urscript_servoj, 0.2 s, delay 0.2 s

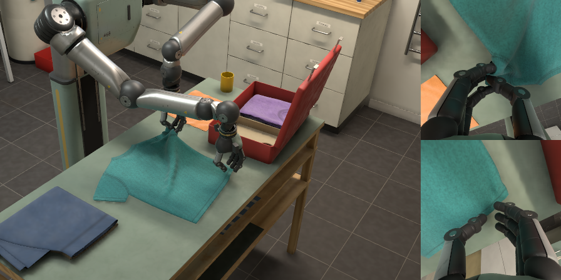R joints 47 -12 -6 52 5 -98 -57, 702 -66 52, 3 9 -100, 42 90 10, 13, tips 0 -16 144, 23 14 146, 0 15 147, -23 14 146. L joints 96 8 -112 110 -66 -8 -111, 422 -23 70, 10 -6 -99, -53 -85 0, 0, tips 0 1 141, 23 2 143, 0 -14 148, -23 4 141. Torso joints 745. Base. Camera 1445 -1323 1190, -45 68 -58, 82 57 5
servoj([0.8253, -0.2155, -0.0960, 0.9091, 0.0854, -1.7025, -0.9997]) # right
rq_move(228) # right
set_thumb([0.000, -0.016, 0.144]) # right
set_index([0.023, 0.014, 0.146]) # right
set_middle([0.000, 0.015, 0.147]) # right
set_ring([-0.023, 0.014, 0.146]) # right
servoj([1.6807, 0.1393, -1.9549, 1.9283, -1.1451, -0.1394, -1.9404]) # left
rq_move(255) # left
set_thumb([0.000, 0.001, 0.141]) # left
set_index([0.023, 0.002, 0.143]) # left
set_middle([0.000, -0.014, 0.148]) # left
set_ring([-0.023, 0.004, 0.141]) # left
set_torso([0.745])
set_base([0.000, 0.000, 0.0000])

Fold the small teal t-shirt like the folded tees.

servoj([0.8199, -0.2184, -0.1251, 0.9142, -0.0346, -1.7363, -1.1216]) # right
rq_move(205) # right
set_thumb([0.000, -0.022, 0.144]) # right
set_index([0.023, 0.020, 0.146]) # right
set_middle([0.000, 0.021, 0.146]) # right
set_ring([-0.023, 0.020, 0.146]) # right
servoj([1.6502, 0.1582, -1.9870, 1.8963, -1.1401, -0.1082, -1.9926]) # left
rq_move(254) # left
set_thumb([0.000, -0.011, 0.134]) # left
set_index([0.023, 0.004, 0.142]) # left
set_middle([0.000, 0.004, 0.141]) # left
set_base([0.000, 0.000, -0.0002])
